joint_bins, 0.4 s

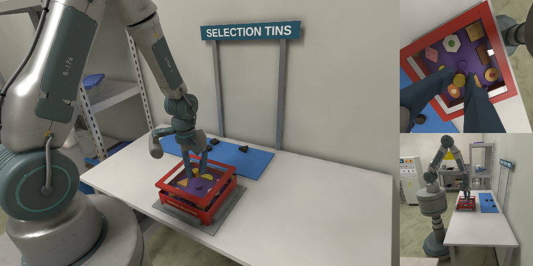R joints 19 30 131 0 19 -53, 408 -127 101, 0 0 -100, -56 83 0, 27. Torso joints 231. Base. Camera -177 -444 611, 80 37 -48, 36 -93 -11

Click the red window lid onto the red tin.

134 131 132 128 121 122 57 128 128 128 128
